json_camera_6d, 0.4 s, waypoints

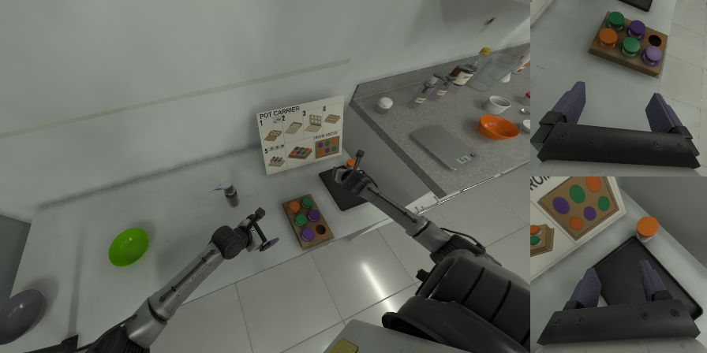R 347 -19 834, 12 -25 96, 99 14 -9, 62. L 3 194 679, 65 0 76, 52 72 -46, 94. Base. Camera 788, 0 -53 -85
{"right": {"position": [0.347, -0.019, 0.834], "rotation": [0.111, -0.958, -0.264, 0.987, 0.139, -0.087], "gripper": 0.062}, "left": {"position": [0.003, 0.194, 0.679], "rotation": [0.546, -0.694, -0.469, 0.524, 0.720, -0.456], "gripper": 0.094}, "base": [0.000, 0.000, 0.000]}

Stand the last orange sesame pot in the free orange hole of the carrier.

{"right": {"position": [0.432, -0.089, 0.883], "rotation": [0.208, -0.935, -0.286, 0.951, 0.262, -0.166], "gripper": 0.062}, "left": {"position": [0.002, 0.194, 0.679], "rotation": [0.547, -0.694, -0.468, 0.523, 0.720, -0.456], "gripper": 0.094}, "base": [0.000, 0.000, 0.000]}
